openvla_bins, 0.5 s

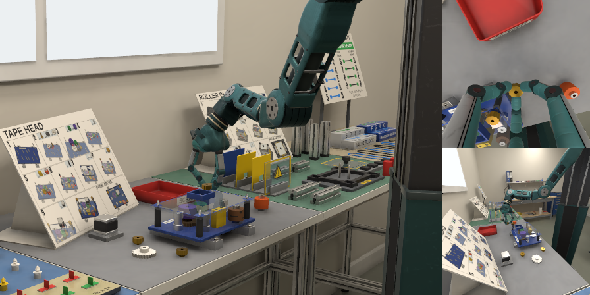R -29 97 1989, -2 98 18, 100 1 4, 19, tips 0 -18 151, 14 8 151, -16 10 151. Base. Camera 1401, 3 -98 -19

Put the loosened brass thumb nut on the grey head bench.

123 163 140 128 128 128 8 128 128 128 128 128 128 128 128 128 128 128 128
